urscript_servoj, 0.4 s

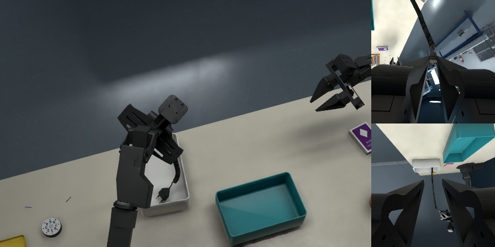R joints 7 7 102 64 74 -100, 440 -243 221, 1 87 -49, -100 4 5, 30. L joints 35 -5 67 3 67 -35, 427 200 446, 61 -49 -62, 79 46 41, 11. Camera -257 402 1565, 50 -19 -85, -40 -92 -3
servoj([0.1299, 0.1245, 1.7780, 1.1182, 1.2876, -1.7452]) # right
rq_move(140) # right
servoj([0.6123, -0.0922, 1.1737, 0.0523, 1.1632, -0.6165]) # left
rq_move(213) # left

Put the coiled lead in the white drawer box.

servoj([0.6087, 0.0317, 1.1931, 0.0492, 1.1402, -0.2139]) # left
rq_move(229) # left
